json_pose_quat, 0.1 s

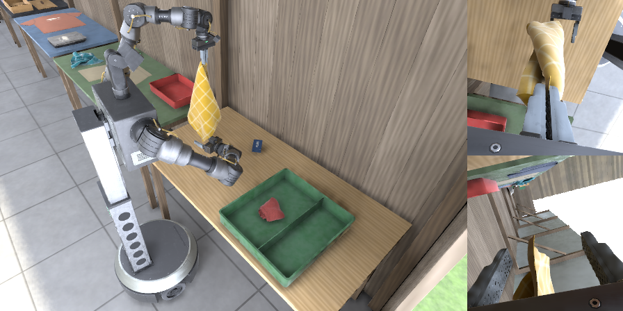R 436 60 147, -30 95 -4, -95 -30 0, 78. L 500 86 603, 0 0 -100, -98 -18 0, 3. Base. Camera -177 -1219 1252, 41 63 -66, 84 -54 1
{"right": {"position": [0.436, 0.060, 0.147], "rotation": [0.409, -0.583, 0.425, 0.560], "gripper": 0.078}, "left": {"position": [0.500, 0.086, 0.603], "rotation": [0.000, -0.767, 0.642, 0.001], "gripper": 0.003}, "base": [0.000, 0.000, 0.000]}

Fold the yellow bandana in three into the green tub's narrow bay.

{"right": {"position": [0.436, 0.059, 0.147], "gripper": 0.038}, "left": {"position": [0.500, 0.085, 0.603], "gripper": 0.001}}
